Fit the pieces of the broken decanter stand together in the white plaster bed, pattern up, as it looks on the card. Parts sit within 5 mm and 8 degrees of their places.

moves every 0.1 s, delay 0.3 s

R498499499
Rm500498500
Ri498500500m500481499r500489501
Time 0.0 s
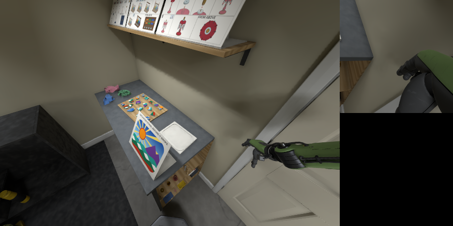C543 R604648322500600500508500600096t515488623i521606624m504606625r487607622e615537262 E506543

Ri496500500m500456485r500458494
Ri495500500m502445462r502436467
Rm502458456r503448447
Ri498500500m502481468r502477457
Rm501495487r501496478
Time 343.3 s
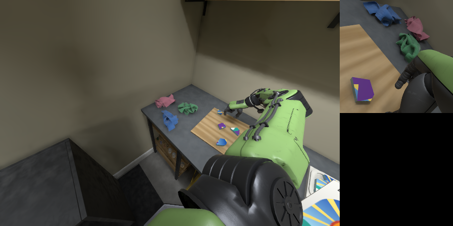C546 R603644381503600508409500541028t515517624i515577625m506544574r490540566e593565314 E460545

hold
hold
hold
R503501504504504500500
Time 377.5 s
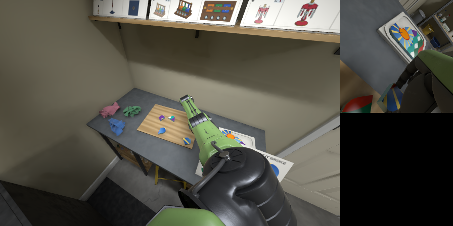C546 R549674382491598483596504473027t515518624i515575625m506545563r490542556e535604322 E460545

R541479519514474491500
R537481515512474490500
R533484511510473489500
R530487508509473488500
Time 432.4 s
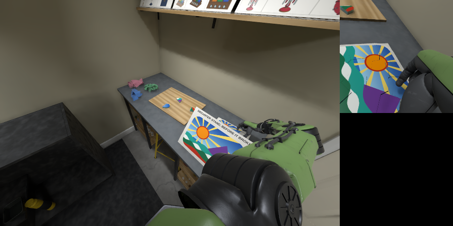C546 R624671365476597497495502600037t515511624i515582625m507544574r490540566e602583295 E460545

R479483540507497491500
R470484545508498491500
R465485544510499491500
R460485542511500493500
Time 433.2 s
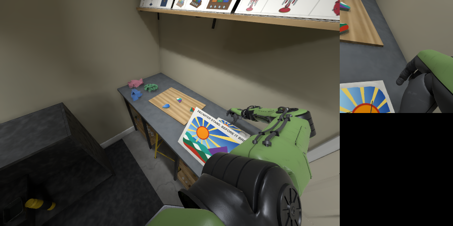C546 R609662392493599513490487599041t515509624i515585625m507544574r490540566e598575305 E460545

R481487512506501497500
R490492505504501498500
R496496500
hold
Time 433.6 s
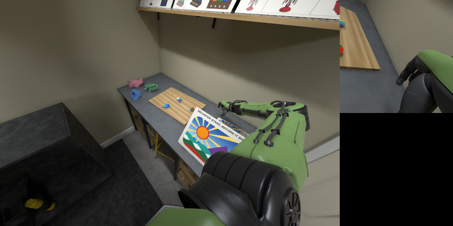C546 R595655405500597525490475596041t515509624i515585625m507544574r490540566e596572309 E460545

hold
hold
hold
B503500500
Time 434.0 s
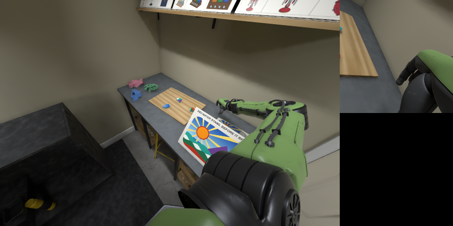C546 R592653407502596529490472595041t515509624i515585625m507544574r490540566e595572310 E460545

B512500500
B525500500
B539500499
B550500498
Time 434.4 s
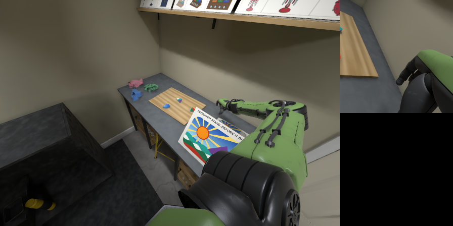C546 R592653407502596529491472595041t515509624i515585625m507544574r490540566e595573310 E460545

B559500498
B564500499
B566500500
B566500501
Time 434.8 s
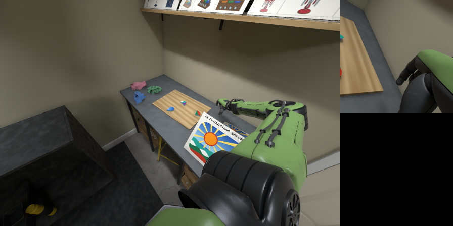C546 R592653407502596529491472595041t515509624i515585625m507544574r490540566e597573308 E460545

B562500501
B556500501
B546500501
B535500501
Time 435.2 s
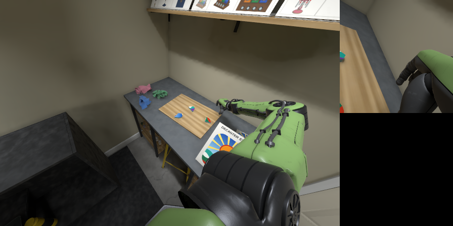C546 R592653407502596529491472595041t515509624i515585625m507544574r490540566e598573307 E460545

B521500501
hold
hold
hold
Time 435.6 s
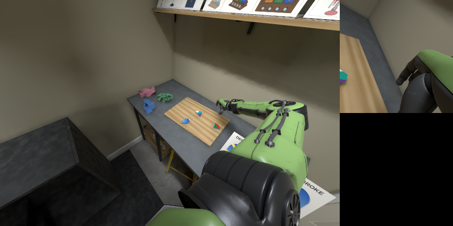C546 R593653407502596528491472596041t515509624i515585625m507544574r490540566e597572308 E460545

hold
hold
hold
hold
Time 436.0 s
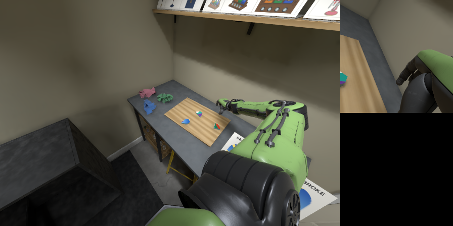C546 R592653407502596529491472595041t515509624i515585625m507544574r490540566e595573310 E460545

hold
R491496503504502500500
R482493511507504499500
R472488517511506498500
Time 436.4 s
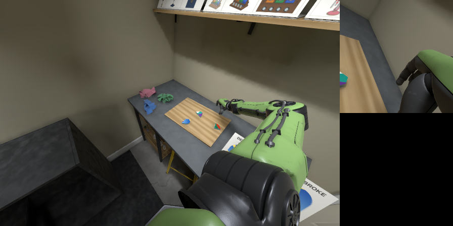C546 R592653407502596529491472595041t515509624i515585625m507544574r490540566e595573310 E460545

R466484519512509498500
R462482518512511499500
R460483517510513499500
R459487513506514500500
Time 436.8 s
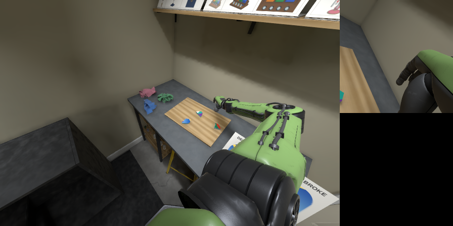C546 R585649413505592539496462592041t515509624i515585625m507544574r490540566e595576309 E460545

R458492509501515501500
R457503502495515502500
R454515494489514503500
R454528486484511503500
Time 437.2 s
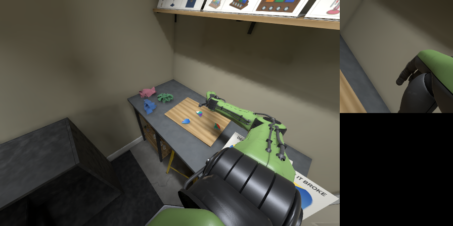C546 R569642419514587547513452587041t515509624i515585625m507544574r490540566e589591309 E460545

R456536481482508503500
R459542477481505502500
R462543475482503502500
R467540475483502502500
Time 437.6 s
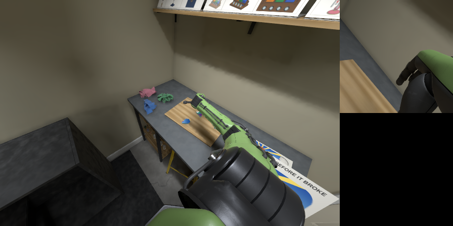C546 R551650415518594528531468590041t515509624i515585625m507544574r490540566e572608312 E460545

R472535477486501501500
R478528481489500501500
R483521486492500501500
R490512492
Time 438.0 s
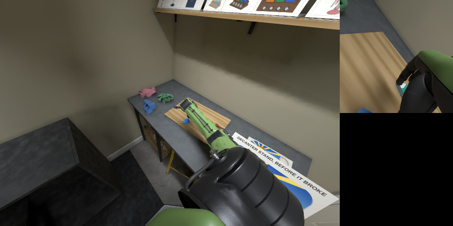C546 R538666404516599503535491593041t515509624i515585625m507544574r490540566e556617312 E460545

R495506497498500500500
hold
hold
R497501500
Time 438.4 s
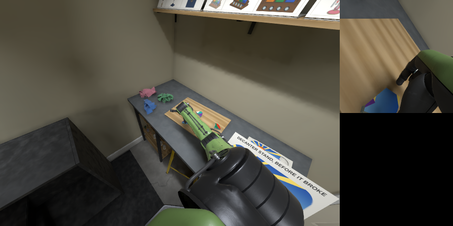C546 R533673398515599494535500594041t515509624i515585625m507544574r490540566e550620311 E460545

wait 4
R498508499501499501500
R499514499
R499515498501499501500
R498512499
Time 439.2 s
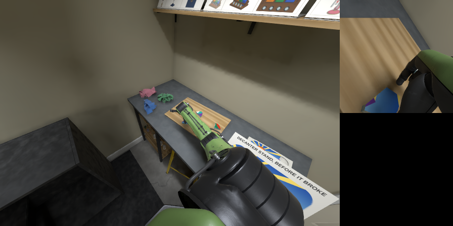C546 R533673398515599493535501594041t515509624i515585625m507544574r490540566e549620311 E460545

R498509499500500501500
R497506500
hold
hold
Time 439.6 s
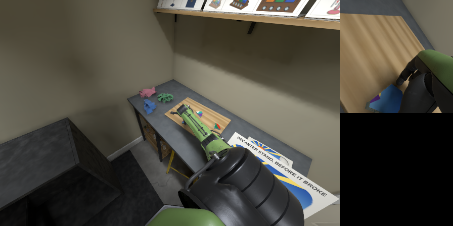C546 R533677398514599495534500594041t515509624i515585625m507544574r490540566e550621310 E460545

hold
Rt500509500i500491500
Rt500503500i500497500
Rt500507500i501493500m500500499r500501499
R498502500i501500500m500500501r500500501
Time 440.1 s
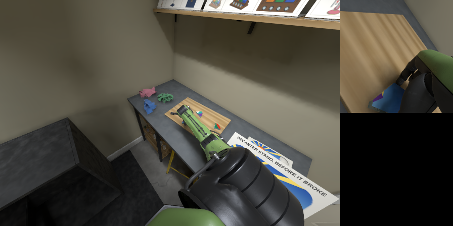C546 R533679398513599494534501594041t515509624i515585625m507544574r490540566e549621310 E460545

Ri500499500r500500501
Rt500499500i500499500r500500501
Rt500504500i500494500m500500499r500500499
Rt500508499i500490499m500500497r500500497
Rt501511499i501488499
Rm500500497r500500497
R498499500t501512498i501488498m500500497r500500497
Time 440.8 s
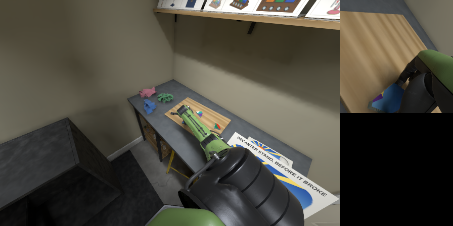C546 R533679398513599494534501594031t515515624i515578625m507544574r490540566e549621310 E460545

R498496500m500500497r500500497
R497491500500500499500m500500497r500500497
R497485500500500498500
R497485500t500512499m500500497r500501497
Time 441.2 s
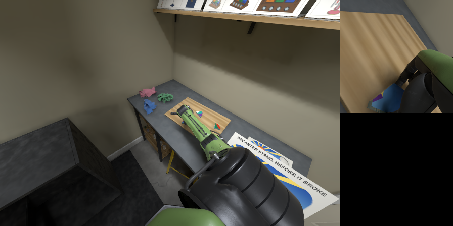C546 R533678398513599494534501594029t515516624i515577625m507544570r490540562e549621310 E460545

hold
Rm500500497r500501498
R498501500
Rm500501497r500501499
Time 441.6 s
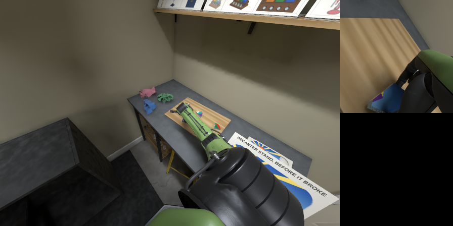C546 R533673398515599495534500594030t515516624i515577625m507544567r490541558e550620310 E460545

hold
R497500500
R497499500500500500500r500501499
R497498500
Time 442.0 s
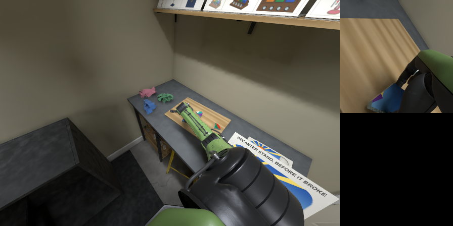C546 R533673398516599495534500594030t515516624i515577625m507545563r490542557e550620310 E460545

R502495503502500499500
R508488510504500499500
R517480518508499498500
R524472524511498497500
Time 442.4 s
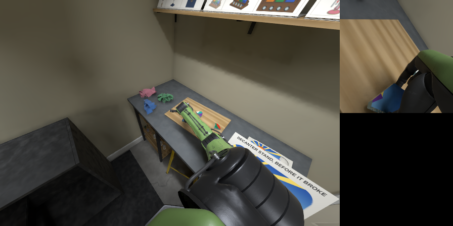C546 R533672398516599495534499594030t515516624i515577625m507545563r490543556e550620311 E460545

R532467527513497496500
R535463529514497495500
R539463528515495494500
R541463526515494494500
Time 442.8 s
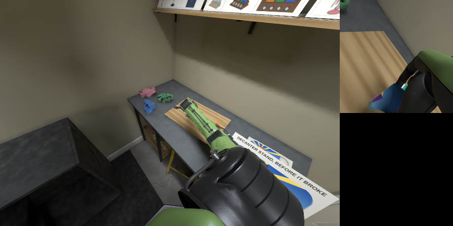C546 R541662407519598507532487594030t515516624i515577625m507545563r490543556e556617312 E460545

R544467523515491493500
R547473519513488491500
R548483512511486491500
R545493505507485492500
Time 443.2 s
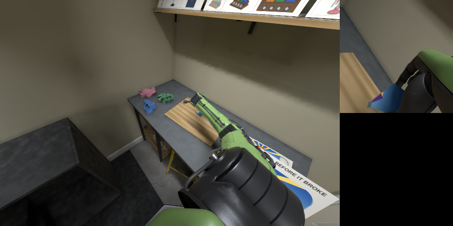C546 R558647419525593529524465591030t515516624i515577625m507545563r490543556e568608314 E460545

R541504497503484493500
R538512490500483493500
R537518482496483494500
R536522474493483496500
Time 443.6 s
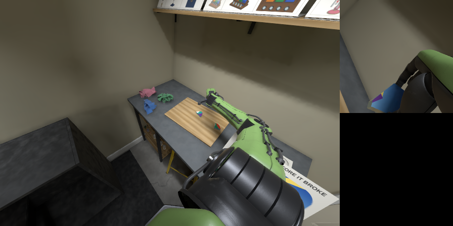C546 R577641425528584546501452588030t515516624i515577625m507545563r490543556e582596312 E460545

R537524467491484497500
R537523462489485498500
R537520457487485498500
R537517453485486499500
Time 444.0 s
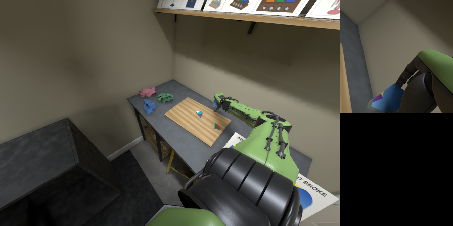C546 R593648419522585547476458587030t515516624i515577625m507545563r490543556e591587309 E460545

R537512450483487500500
R535506447482487501500
R531500448482489501500
R525495452483491501500t499512498
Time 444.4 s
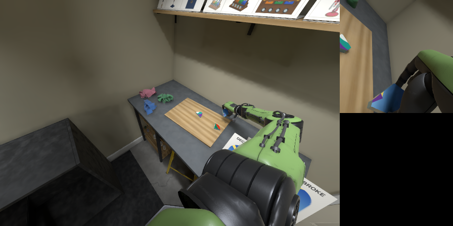C546 R609658402516592535457475587030t515516624i515577625m507545563r490543556e596582305 E460545

R517492460486493501500
R511491469488494501500
R505493479492496500500
R501496490
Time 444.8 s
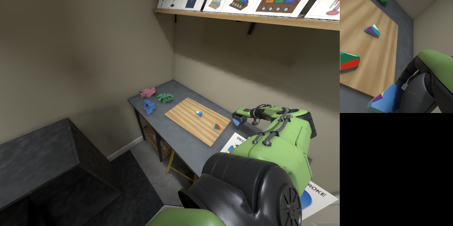C546 R622658382511598514444495583030t514516624i515577625m507545563r490543556e598576305 E460545

R498498496499500500500
hold
hold
B497500500
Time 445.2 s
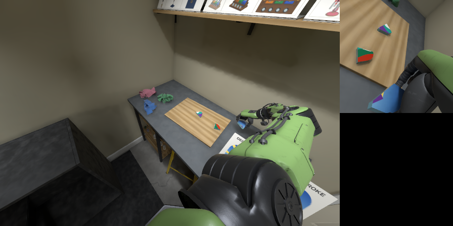C546 R626657376511599506440502580030t514516624i515577625m507545563r490543556e599574305 E460545

B489500500
B477500500
B465500501
B454500503
B445500503
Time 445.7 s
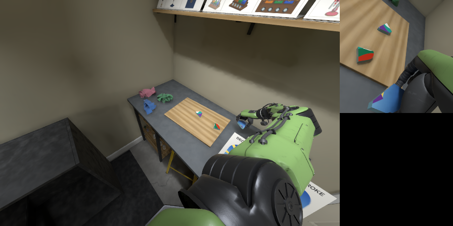C546 R626657375511599505441502580030t514516624i515577625m507545563r490543556e600574304 E460545

Rt502512499 B438500502
R498498496 B433500501
B431500501
B431500500
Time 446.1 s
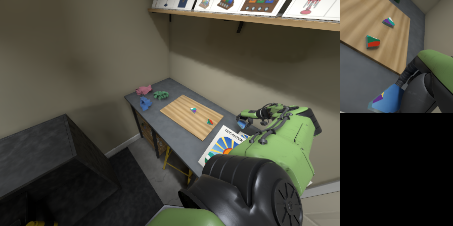C546 R626657375511599505441502580030t514516624i515577625m507545563r490543556e599574304 E460545

B434500500
B439500499
B446500499
B456500499
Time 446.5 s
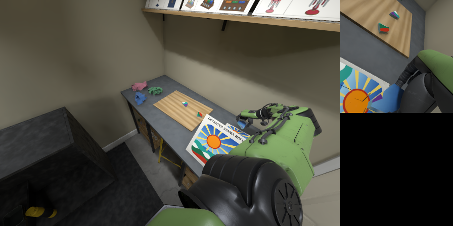C546 R626657376510599505441502580030t515516625i515577625m507545563r490543556e599574305 E460545

B467500500
B478500500
hold
hold
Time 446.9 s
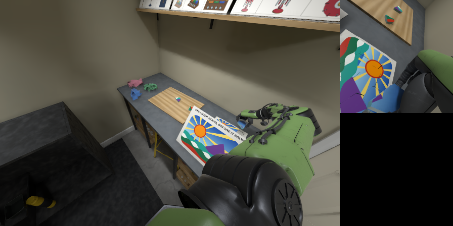C546 R626657376510599506441502580030t515516625i515577625m507545563r490543556e598574305 E460545

hold
hold
Rt500512498
hold
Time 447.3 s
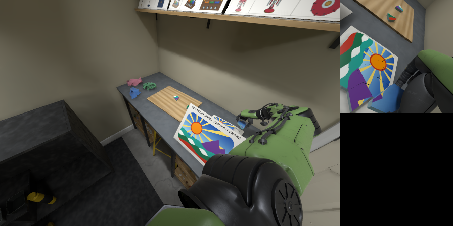C546 R625657376510599506441502580030t515516625i515577625m507545563r490543556e598574305 E460545

hold
hold
hold
hold
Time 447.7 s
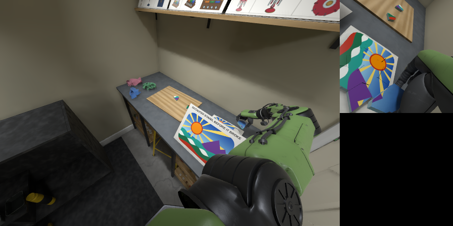C546 R626657376511599506441502580030t515516624i515577625m507545563r490543556e599574305 E460545

hold
R499497497
R499496498
R499496498
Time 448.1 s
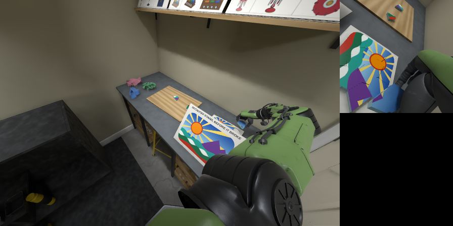C546 R626657375511599505441502580030t515516624i515577625m507545563r490543556e599574304 E460545

hold
hold
hold
hold
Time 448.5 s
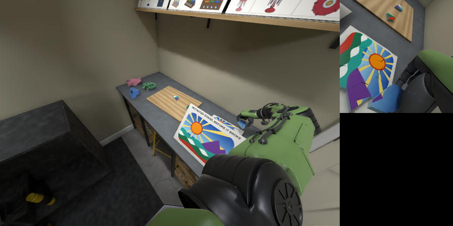C546 R626656376510599505441502580030t515516624i515577625m507545563r490543556e599573305 E460545

hold
R497503498e500504500
R497511497e500512500
R498520497e500519499
R499526498e500524499
R499527499e500525499
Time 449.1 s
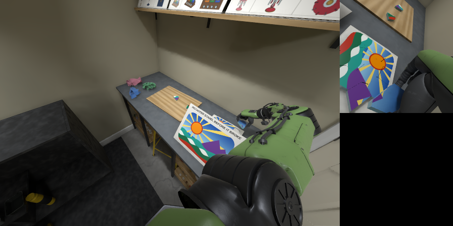C546 R626656376510599505440502580030t515516624i515577625m507545563r490543556e599573305 E460545

R498525499e500524500
R498523498e500523500
R498517498e499522502
R499509498e499514502
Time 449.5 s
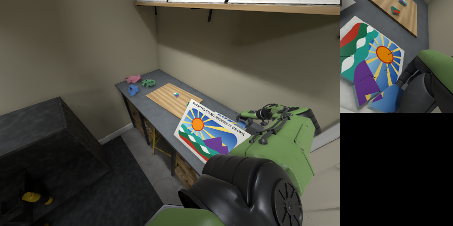C546 R626657375511599506441502581030t515516624i515577625m507545563r490543556e599573304 E460545

hold
hold
hold
hold
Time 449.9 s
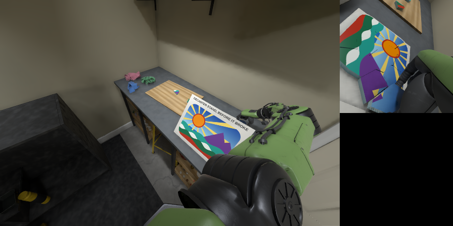C546 R626656376510599505440502580030t515516624i515577625m507545563r490543556e599573305 E460545

R499502497501501500500
R500505497503501500500
R499506497503501499500
R498504498
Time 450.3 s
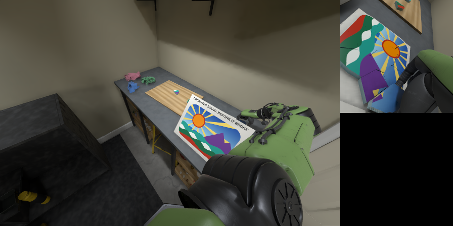C546 R626656376510599505441502580030t515516624i515577625m507545563r490543556e599573305 E460545

R496502499
R495500499
R494500499
R495500499
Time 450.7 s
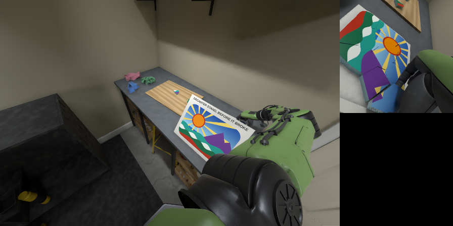C546 R627658376511599508441500581030t515516624i515577625m507545563r490543556e599575304 E460545

hold
R496500499
hold
hold
R495500499499500500500i502491499
